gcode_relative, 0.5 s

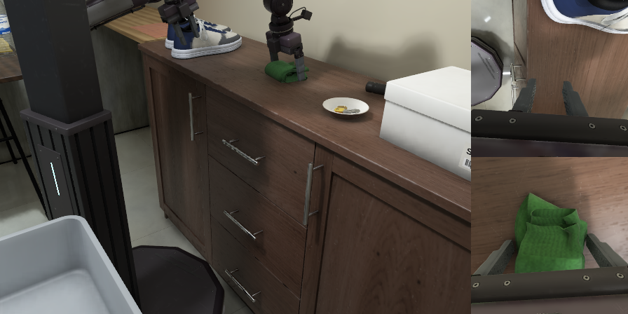R 516 -200 881, 22 -10 -97, -40 -91 0, 110. L 434 113 958, 32 -12 -94, 88 -34 34, 40. Base. Camera -581 -764 1256, 72 50 -48, 57 -82 0

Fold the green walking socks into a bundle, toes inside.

T1 G91 G1 X-0.2 Y0.3 Z-5.8 A-0.3 B-0.1 C0.0 S85.9
